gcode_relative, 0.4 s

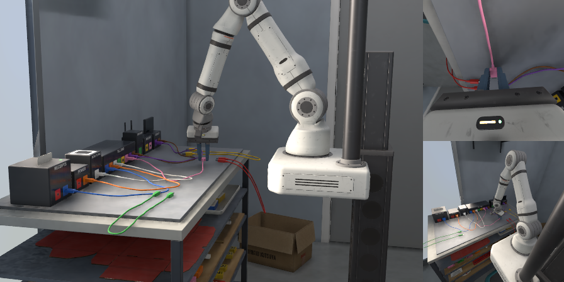R 443 -103 44, 6 -34 -94, 99 16 0, 16. Base. Camera -19 1758 434, 22 -96 -17, -97 -23 0

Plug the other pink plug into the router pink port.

G91 G1 X18.2 Y-19.9 Z70.3 A0.0 B-0.2 C7.3 S0.0
